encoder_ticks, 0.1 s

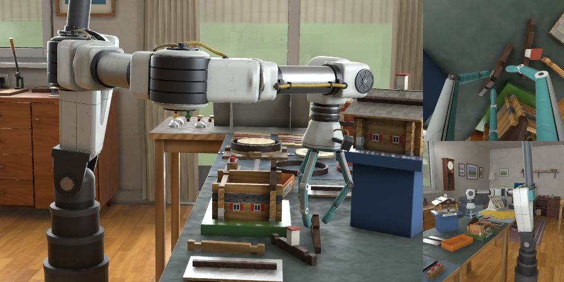R joints 95 53 -90 88 -90 90 38, 577 -261 48, -4 0 -100, -100 4 4, 52, tips 0 -16 199, 35 20 199, -35 21 200. Torso joints 253. Base. Camera 432 -1606 425, -5 99 -16, 100 6 1
3131,2651,1026,3051,1024,3077,2475,52,0,-16,199,35,20,199,-35,21,200,253,0,0,2048

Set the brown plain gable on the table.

3175,2650,1047,3053,1049,3134,2479,52,0,-16,199,36,21,199,-36,21,200,253,0,0,2048
